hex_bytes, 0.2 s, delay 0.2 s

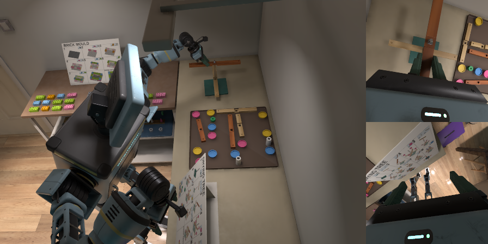R -164 871 367, 0 100 0, -40 0 -92, 110. L 16 1059 1391, 53 85 0, 0 0 -100, 25. Base. Camera 1274, -9 75 66, 99 12 0

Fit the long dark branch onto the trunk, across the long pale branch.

8008008008008008000007AF800873800800800DA4800800800
